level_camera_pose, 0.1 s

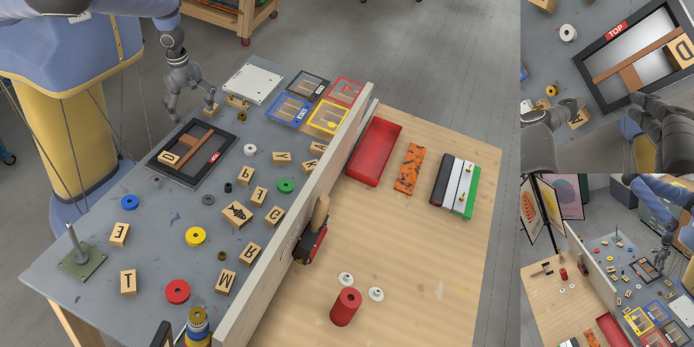R -115 851 1023, 23 97 0, -86 20 -48, 75, tips 0 -50 177, 15 48 178, -15 48 178. Base. Camera 938, 8 73 68, 99 -11 0
R471713506523597500414520452075t500500500i500500500m500500500 B500500500

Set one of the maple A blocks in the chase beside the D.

R476714516518598501430514430076
